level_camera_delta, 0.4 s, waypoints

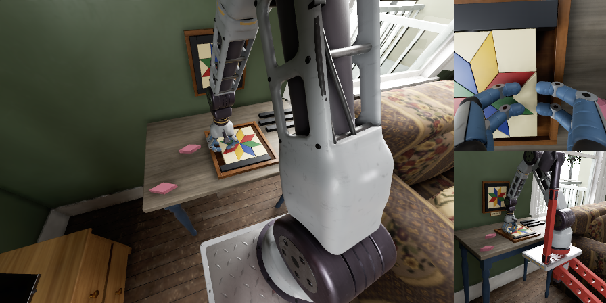R -23 513 458, 0 100 0, -96 0 -28, 21, tips 18 -21 131, 18 16 130, -18 16 130, -18 -17 131. Camera 541, 0 76 64, 100 0 0

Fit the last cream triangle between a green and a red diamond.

R500499500500500500497t500500500i500500500m500500500r500500500
